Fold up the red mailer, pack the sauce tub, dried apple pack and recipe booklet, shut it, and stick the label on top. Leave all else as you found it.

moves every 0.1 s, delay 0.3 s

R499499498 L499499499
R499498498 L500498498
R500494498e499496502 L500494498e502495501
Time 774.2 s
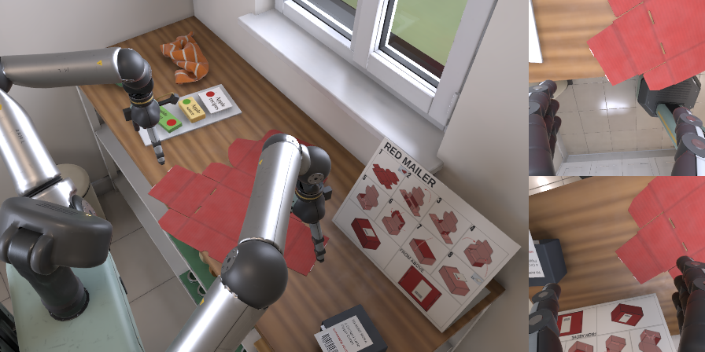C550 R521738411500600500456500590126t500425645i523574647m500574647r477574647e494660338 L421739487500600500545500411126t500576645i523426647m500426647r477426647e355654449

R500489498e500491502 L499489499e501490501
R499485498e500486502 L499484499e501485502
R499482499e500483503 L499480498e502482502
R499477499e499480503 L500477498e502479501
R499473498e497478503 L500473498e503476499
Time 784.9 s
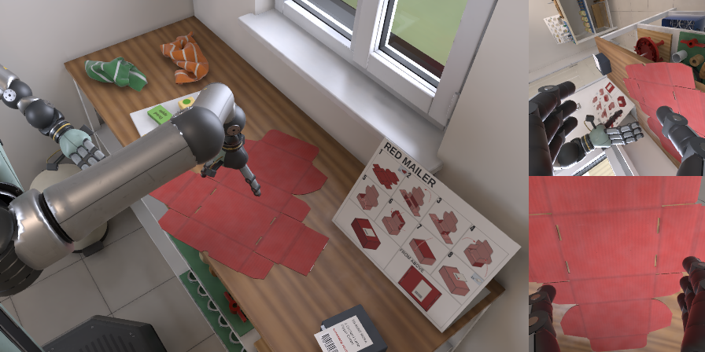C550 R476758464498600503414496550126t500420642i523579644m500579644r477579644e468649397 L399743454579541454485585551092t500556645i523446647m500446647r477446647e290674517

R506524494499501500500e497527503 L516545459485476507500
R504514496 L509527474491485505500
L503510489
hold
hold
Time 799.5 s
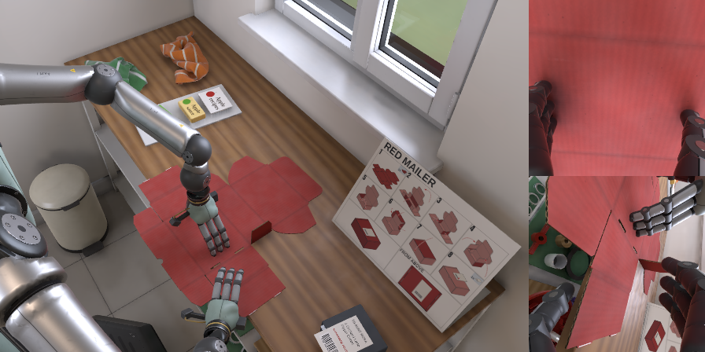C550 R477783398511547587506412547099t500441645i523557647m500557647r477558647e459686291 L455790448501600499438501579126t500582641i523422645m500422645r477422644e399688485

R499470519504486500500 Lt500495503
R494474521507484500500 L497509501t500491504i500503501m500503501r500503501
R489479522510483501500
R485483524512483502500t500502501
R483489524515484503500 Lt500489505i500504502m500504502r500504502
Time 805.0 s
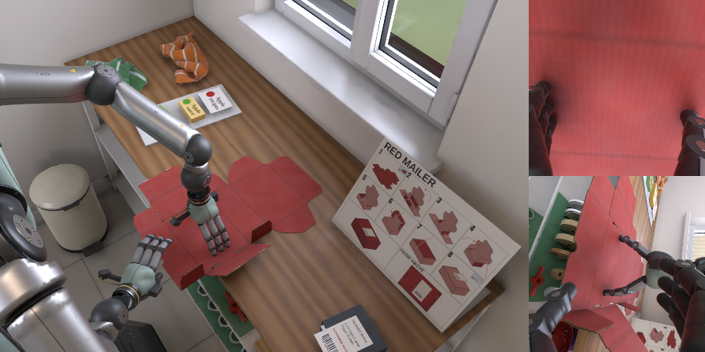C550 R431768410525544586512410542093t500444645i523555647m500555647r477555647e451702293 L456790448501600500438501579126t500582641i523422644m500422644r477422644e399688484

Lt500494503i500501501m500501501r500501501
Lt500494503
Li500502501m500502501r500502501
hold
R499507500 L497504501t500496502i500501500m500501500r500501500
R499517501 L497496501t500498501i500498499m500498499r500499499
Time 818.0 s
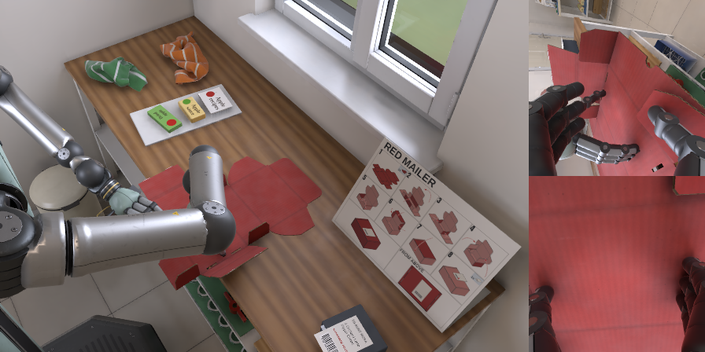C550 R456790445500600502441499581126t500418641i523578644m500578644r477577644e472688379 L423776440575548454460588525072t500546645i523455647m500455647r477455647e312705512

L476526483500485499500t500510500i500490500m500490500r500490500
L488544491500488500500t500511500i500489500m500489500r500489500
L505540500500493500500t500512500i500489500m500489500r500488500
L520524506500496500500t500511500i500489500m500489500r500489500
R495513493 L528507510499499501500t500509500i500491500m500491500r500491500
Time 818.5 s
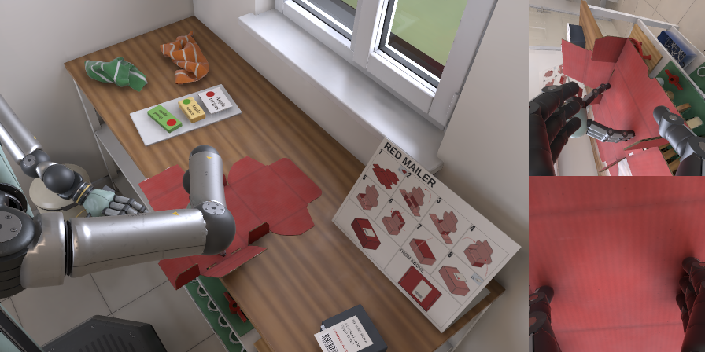C550 R456790445500600502441498581126t500418641i523578644m500578644r477577644e472689379 L411775435583547471455588515090t500555645i523447647m500447647r477447647e303711504

L529496511498500501500t500507500
L521483511495502502500t500505500
L511471511490503503500t500502500e506477522
L510467517485504505500t500499500
L512472522481505508500t500497501
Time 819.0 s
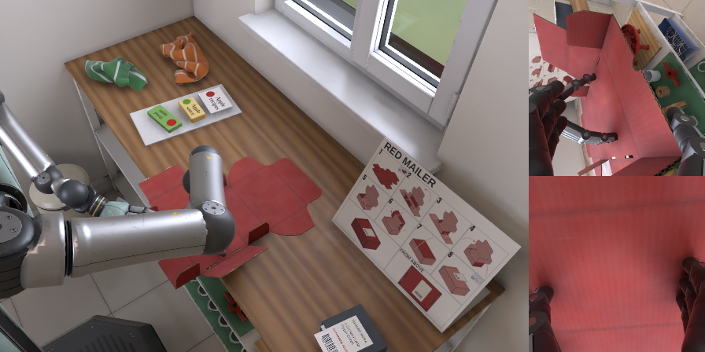C550 R456790445500600502441498581126t500418641i523578644m500578644r477577644e472689379 L421782439584547474454588510120t500570645i523433647m500433647r477433647e309714504

L514480526480505511500t500497501
L517486529479504513500t500497501
L520492530479504515500
L523496530480503516500t500497501
L519498523486502513500
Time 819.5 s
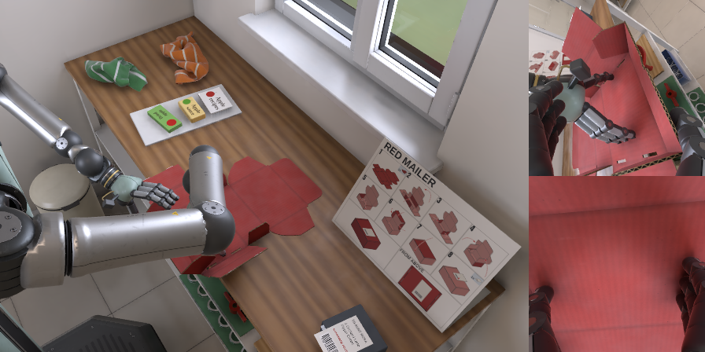C550 R456790445500600502441498581126t500418641i523578644m500578644r477577644e472688379 L427769449575547454441580485121t500571645i523432647m500433647r477432647e314701515

L510498512493502507500t500496501
L502496507493499505500
L497494507488496505500
L493491510482493508500
R495512493 L491489513477491510500
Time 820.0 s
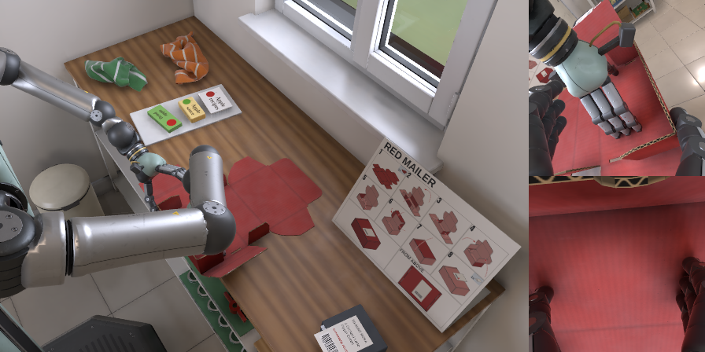C550 R456790445500600502441498581126t500418641i523578644m500578644r477577644e472688379 L435768459564546439426558467120t500571645i523432647m500433647r477432647e322699517

L501490516474490512500
L515494517473490513500t500498500e509509497
L533497520474492513500t500501500
L549498526476494513500
L558498529476495514500t500502500
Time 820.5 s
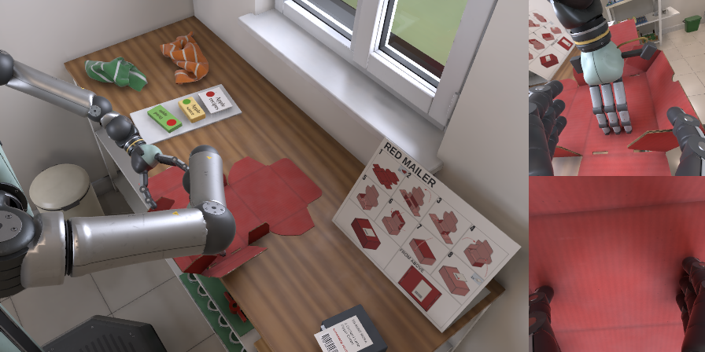C550 R456790445500600502441498581126t500418641i523578644m500578644r477577644e472689378 L435763467567532433426525438117t500568645i523432647m500433647r477432647e319701516

L560499529476495514500
L542499520484497510500
L516499508494498504500
hold
Rt500513506
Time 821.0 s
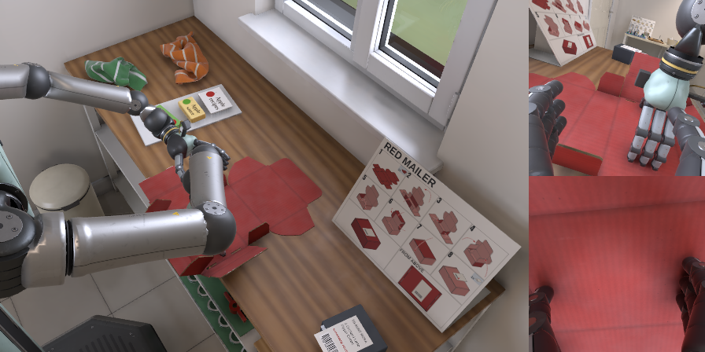C550 R456790445500600502441498581126t500418641i523578644m500578644r477577644e472689378 L462761481568517429433476430119t500569645i523432647m500433647r477432647e348708510

L499500500501500500500
hold
R495513493t500512505r500496502 L501506498
Rt500511505 L504523496501502501500
Rm500496502 L504535494501503501500
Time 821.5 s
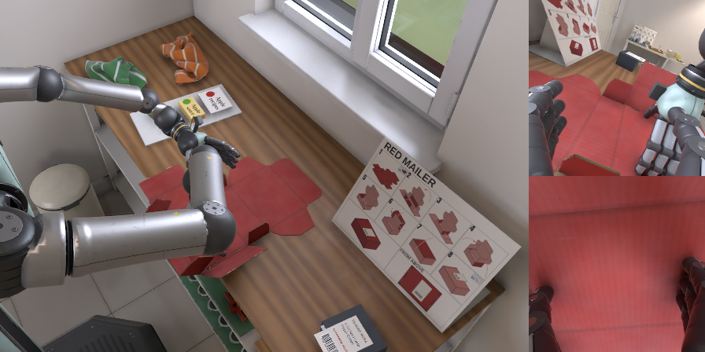C550 R456790445500600502441499581126t500418641i523578644m500578644r477577644e472689378 L464761483569516429434473430119t500569645i523432647m500433647r477432647e348708510

Rt500510505i500496502r500496502 L501533492501503500500
L495523491501503500500
Rt500509504r500497501 L490508490501502500500
R495512493t500508504i500497502m500497502 L487495490501502499500
Rt500507503m500497501r500498501 L485489491501504499500
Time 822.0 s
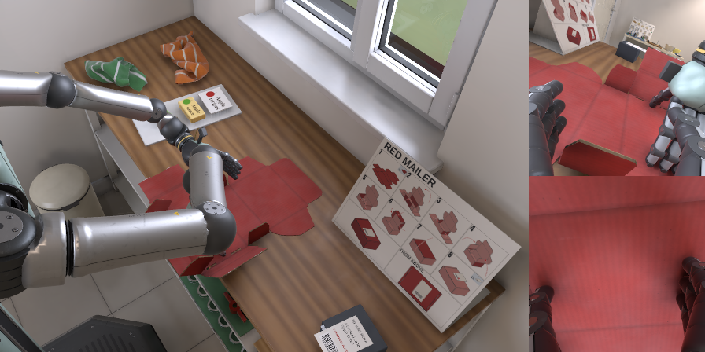C550 R456790445500600502441499581126t500418642i523578644m500578644r477578644e472689379 L464775480565518427431473432119t500569645i523432647m500433647r477432647e359711504

Rm500497501 L485486492502506498500t500503500i500497500m500497500r500501501
Rt500506503i500498501m500498501 L485487492501507498500t500504500i500496500m500496500r500501502
Rr500498501 L484489493500507498500t500502500i500498500m500498500r500503502
Ri500497501 L483490492500507498500t500504500i500496500m500496500r500503503
Ri500498501 L483492492499506498500t500504499i500496499m500496499
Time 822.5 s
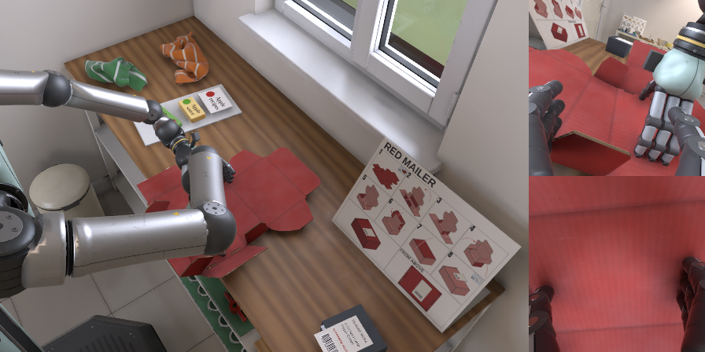C550 R456790445500600502440498580126t500418641i523578644m500578644r477578644e472689378 L457771476560518422425478437123t500571645i523431647m500431647r477426645e353708508

L485494491498506498500t500507497i500494497m500494497r500503502e498493505
Rt500506503 L485496492498505499500t500503499i500498499m500498499r500507504e499494504
L485497492498505499500t500505497i500495497m500495497r500505502
Rt500505503r500499501 L485498491498505499500t500501500i500499500m500499500r500510504
L485500491498505499500t500503498i500497498m500497498r500507502
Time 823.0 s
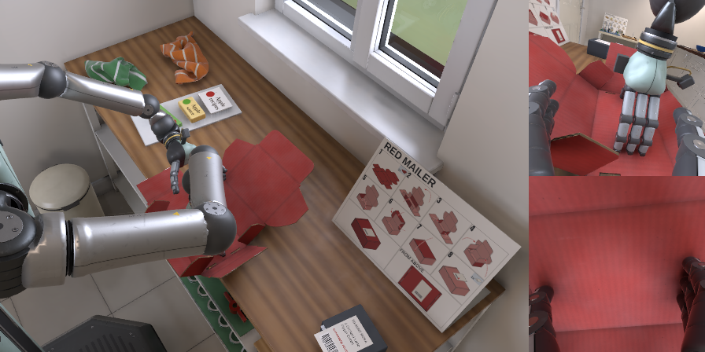C550 R456790445500600502440499580126t500418641i523578644m500578644r477578644e472688378 L450767474551514415417482447126t500577644i523424645m500424645r477418643e350704512

L484501491498504499500t500501499i500499499m500499499r500508503
Rt500504502i500499500m500499500r500499500 L485502491498504498500t500504497i500496497m500495497r500503501
L485504491498504498500t500502498i500498499m500498499r500505502
L485505491499504498500t500505497i500495497m500495497r500501500
Rt500505502i500499501 L485505491499504498500t500503499i500497499m500498499r500503501
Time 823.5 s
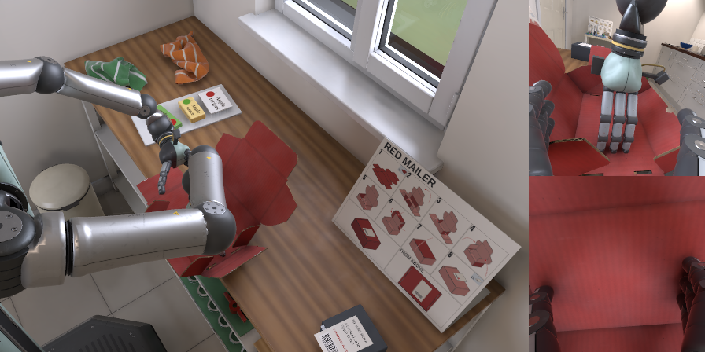C550 R456790445500600502440498580126t500418642i523578644m500578644r477578645e472688378 L443765470545511411412487454126t500580642i523421643m500421643r477420643e349703513

Rt500509504i500497502m500497502r500497502 L485506490499503498500t500506497i500495497m500495497r500498499
Rt500512505i500495502m500495502r500495502 L484508489499502497500t500503498i500498498m500498498r500501500
Rt500514506i500494503m500494503r500494503 L484510489500502496500t500505496i500495496m500495496r500497497
Rt500512505r500495502 L485513490501502493500t500507494i500493495m500493495r500494495
Rm500495502 L487517491502501489500t500510492i500489493m500489493r500488492
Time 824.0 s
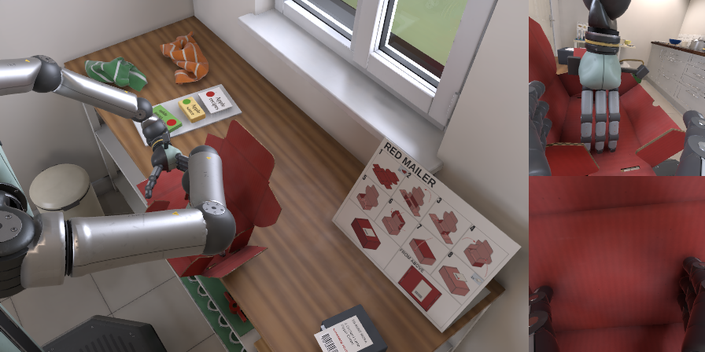C550 R456790445500600502440499580126t500418641i523579644m500579644r477578644e472688378 L436766466540508409409496460126t500586639i523415640m500416640r477415640e347703513

Rt500510505i500496502m500496502r500496502 L489518492502501489500t500512490i500488492m500488492r500486491
Rt500509504r500497501 L493513495501500495500t500511491i500489493m500489493r500488492
Rt500508504i500497501m500497501r500498501 Lr500488491
Rt500506503i500498501m500498501 Lt500504496r500490491
Rt500505503r500499501
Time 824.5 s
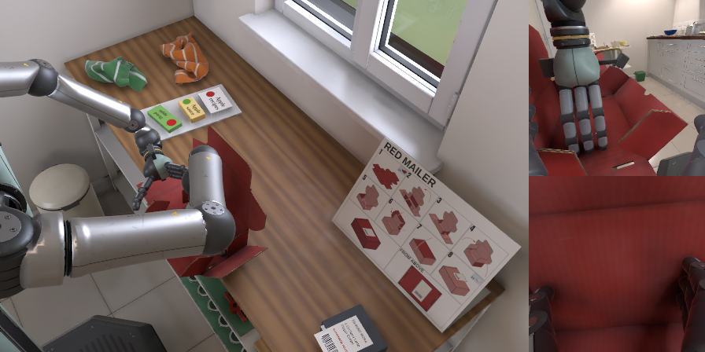C550 R456790445500600502440498580126t500418641i523578644m500578644r477578645e472688378 L429772462538504408409519463126t500597630i523403632m500404632r477402631e345706512

Ri500499501m500499501 Lr500496496
Rt500504502r500499500 L499507499499500502500r500496496
Rm500499500 L498514499503500495500r500497497
Ri500499500 L497520498507499489500
Rt500503502 L497522498509498487500r500500499
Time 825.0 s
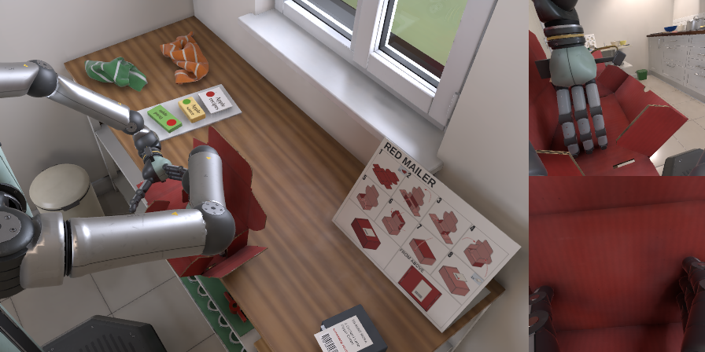C550 R456790445500600502440498580126t500418642i523578644m500578644r477578645e472688378 L429772462539505408409520463126t500602625i523398628m500398629r477394626e345706512

Rt500505503i500498501r500499501 L498520497508496489500t500498502i500503502m500502501r500505504
Rt500509504i500497502m500497502r500497502 L502513496504491496500i500501501m500501501
Rt500510504i500496502m500496502 L505506495499488502500t500493506i500503503m500503503r500504504
Rt500508504m500497502 L506503494497486504500t500487509i500507505m500507505r500508506
Rt500507503i500497501m500497501 L507502495497487504500t500487509i500507505r500509507
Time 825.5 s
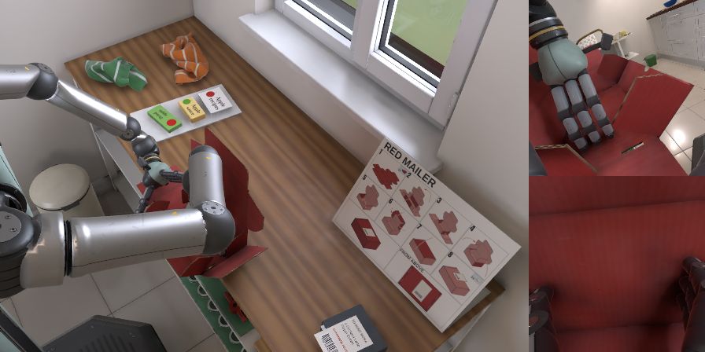C550 R456790445500600502440498580126t500418641i523578644m500578644r477578644e472688379 L429780461545509411420549465126t500602625i523399630m500400630r477397628e341709511

Rt500506503m500498501r500498501 L504501499496492505500t500483510i500510506m500510506r500513509
Rt500505503i500498501 L502499501494495506500r500512507
Rt500506503 L502498502493496506500t500487507i500508504m500508504r500513508
Rr500499500 L502498501493497506500t500487506i500506503m500507503r500511507
Rt500505502i500499500 L501498501493499506500t500483508i500511505m500511505r500515508e501500500
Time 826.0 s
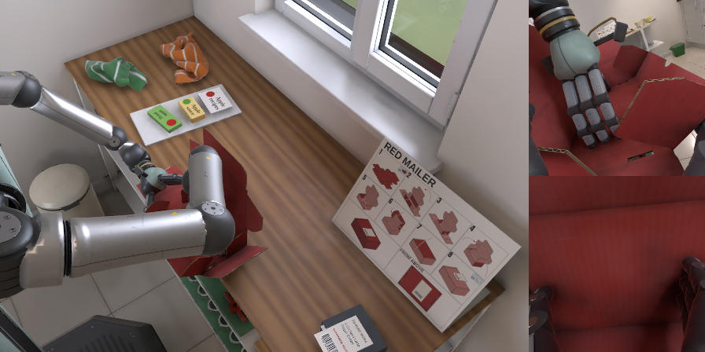C550 R456790445500600502440498580126t500418641i523578644m500578644r477578645e472689378 L433779460561509421428547450126t500586636i523408636m500409636r477403632e331712509

L501498501493499506500t500484507i500510504m500510504r500515507
Rt500506503i500498501 L502498502493499506500t500485506i500509504m500509504r500514507
Rt500510505i500496502m500496502r500496502 L502498503493500506500t500486505i500507503m500507503r500512506
Rt500514506i500494503m500494502r500494502 L502499503494500506500t500483506i500511506m500511506r500517509
R498513494r500494503 L503500503494499506500t500484505i500510505m500510505
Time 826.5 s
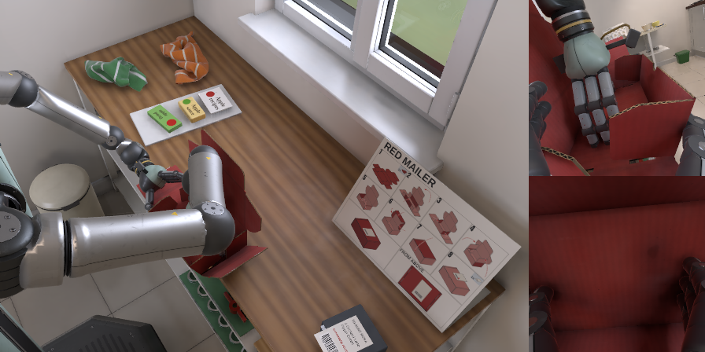C550 R456790445500600502440498580126t500418641i523578644m500578644r477578644e472689378 L433776461563507423427540444126t500573644i523422642m500423643r477416639e330712509

Rr500495502 L502500503494499505500t500488504m500507504
Rt500512505i500495502m500495502 L502501504495500505500t500488504i500508504m500508503r500513506
Rr500496502 L503501503495500505500t500496501i500503501m500502501r500508503
Rt500511505 L504501503496500505500t500511496i500497498m500495498r500502500
Rm500496502 L504501502496500505500t500508497i500493497m500493497r500499499
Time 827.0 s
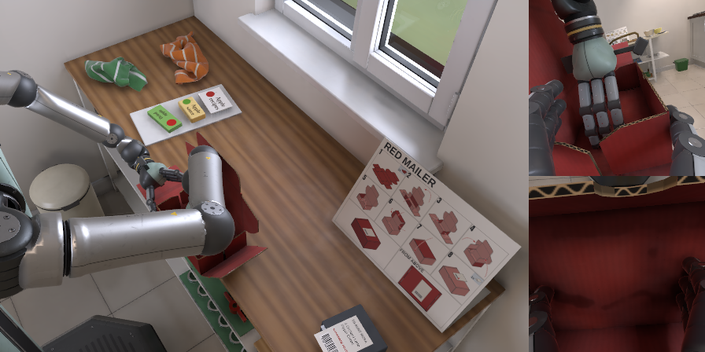C550 R456790445500600502440499580126t500418641i523578644m500578644r477578644e472689379 L433774462563505422426533442109t500562649i523434648m500435649r477428647e330712509

L504502502496500505500t500494501i500499500m500500499r500503501
Rt500510505i500496502 L502503501t500478504i500508503m500509502r500511504
Lt500472504i500512503m500512503r500515504
Rt500509504m500496502r500497501 L502504501r500513504
Rt500508504i500497502m500497502 Li500506500m500506501r500511502
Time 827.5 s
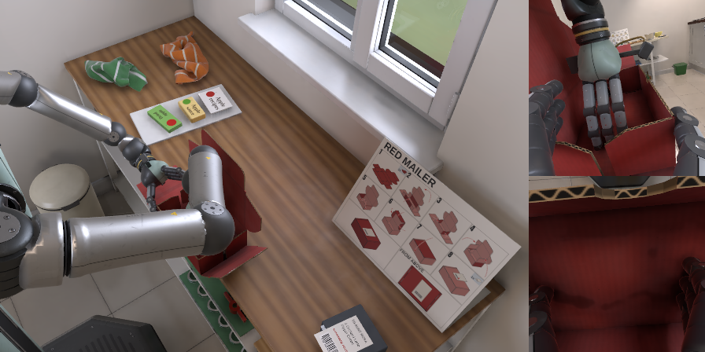C550 R456790445500600502440499580126t500418641i523578644m500578644r477578644e472689379 L435773463563504422425529441117t500568647i523433648m500434648r477429647e331712509

Rt500507503i500497501m500497501r500498501 L504504503t500491502i500497499m500497499r500504501
R497513494m500497501 L504504503497499504500t500507499i500486497m500486497r500495499
Rt500506503i500498501m500498501 Lt500514497i500481496m500481496r500491498
Rt500507503i500497501m500497501 L503505502t500513496r500491497
Rt500510505i500495502m500495502r500496502 L502506501t500510496r500494498
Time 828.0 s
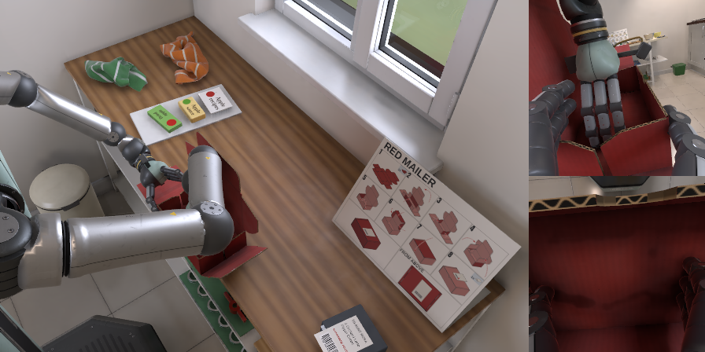C550 R456790445500600502440498580126t500418641i523578644m500578644r477578644e472689379 L434773463562504422424529441103t500563648i523442650m500442650r477433648e331712509

Lt500507497
Rt500512506i500495503r500495502 Lt500504498m500499499r500501501
Lt500501499r500504502
Rt500510504i500496502m500496502r500496501 Lt500498501r500505503
Rt500508504m500497502r500497502 Lt500497502r500507503
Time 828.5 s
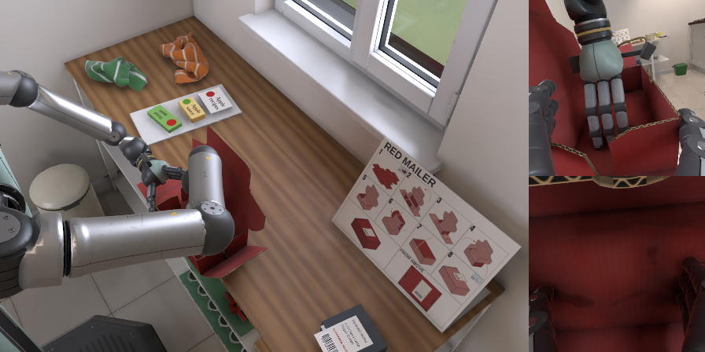C550 R456790445500600502440498580126t500418641i523578644m500578644r477578645e472689379 L435773463563504423425529441126t500581642i523425646m500425646r477419644e331712509

Rt500507503i500497501m500498501r500498501 Lt500496502r500508503
Lt500495502r500508503
Rt500506503i500498501r500498501 Lt500495503r500507503
Lt500496502i500502501r500504502
Rt500507503i500497501 Lt500493504i500504502m500502501
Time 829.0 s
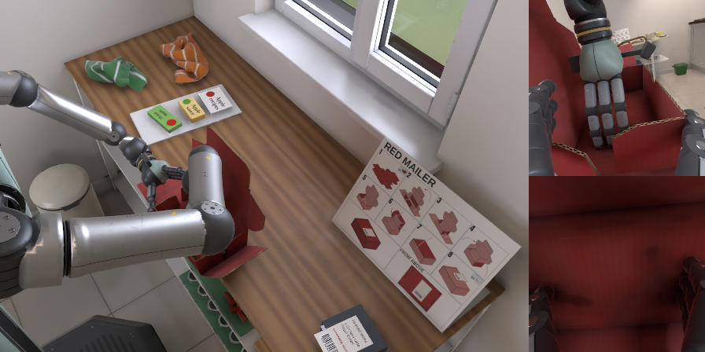C550 R456790445500600502440498580126t500418641i523578644m500578644r477578644e472689379 L435773463563504423425529441126t500581642i523425646m500425646r477422645e331712509

Lt500493503
Lt500493503i500504500m500503501r500505502
Rt500509504i500496502m500496502r500497501 Li500503500m500502501
Rt500513506i500494503m500494503r500495502 Lt500496502i500501500
Rt500515507m500493503r500493503 Lt500498501i500499500m500499500r500504502
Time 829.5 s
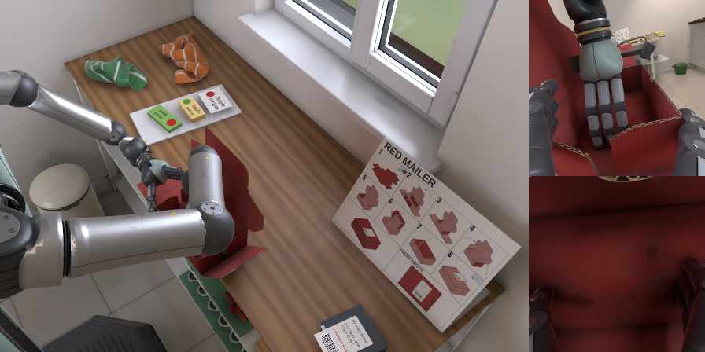C550 R456790445500600502440498580126t500418641i523578644m500578644r477578644e472689378 L435773464563504422425529441126t500577644i523428648m500426646r477423645e331712509

R497510494t500514506r500494502 Lt500499500i500498499r500503501
R497501494t500509504i500497501m500497501r500498501 Lt500499500
R497492495t500501501i500502499m500502499r500502499 Lr500503501
R498484497t500495497i500505497m500506497r500506497 Lt500499501
R500475499t500499500i500500501m500500501r500499501e507484498 Lt500499501i500499500m500499500r500503502
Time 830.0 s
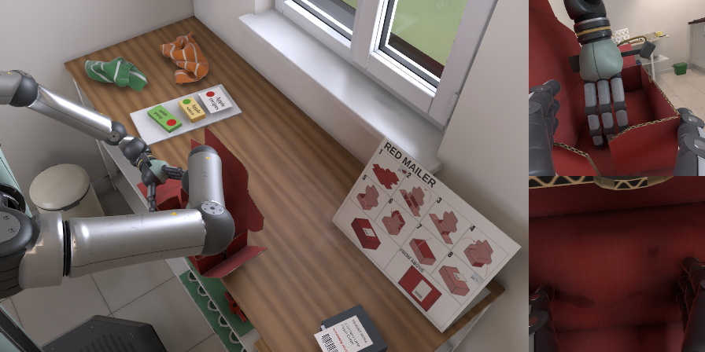C550 R456790444500600501440499580126t500421643i523577644m500577645r477577645e472688378 L435773464563504422425529441126t500577644i523429647m500427647r477423645e331712509

R500466498t500505502i500495503m500494503r500493503e511468500
R500459495501501501500t500510503i500490503m500489503r500489503e513459499
R502453491503501502500t500512502i500489502m500488502r500488502e515460486
R506454483505501504500t500507501i500490501m500490501r500490501e517461470 Lt500498501
R515460473507501506500t500502500i500491500m500491500r500491500e517469453
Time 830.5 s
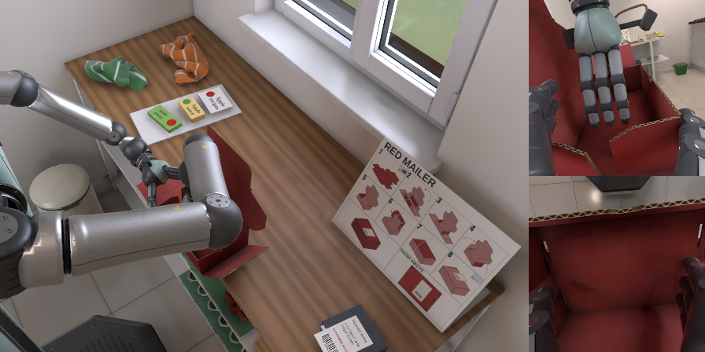C550 R455774443499600502441497581126t500424644i523574646m500574646r477573646e477676377 L435773463563504423425529441126t500579643i523428647m500425647r477421644e330712509

R522465465508501507500t500502500i500490500m500490500r500490500
R525469461510502509500t500505500i500490500m500489500r500490500
R526473460512502510500t500509500i500489500m500489500r500489500
R527477460515502511500t500511500i500489500m500489500r500489500
R528483460517502512500t500510500i500489500m500489500r500489500
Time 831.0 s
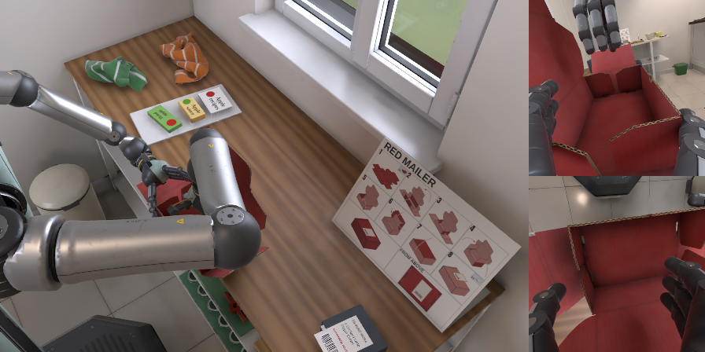C550 R463753428488598517445480581106t500433645i523558647m500557647r477556647e485661347 L435773463563504423425529441126t500579643i523428647m500425647r477421644e330712509

R529496459518502513500t500510500i500489500m500489500r500490500
R528509461519501513500t500509500i500489500m500489500r500489500
R527521465519501513500t500510500i500488500m500489500r500489500
R524529469519502513500t500511500i500488500m500488500r500488500
R523533470519502513500t500511500i500488500m500489500r500489500
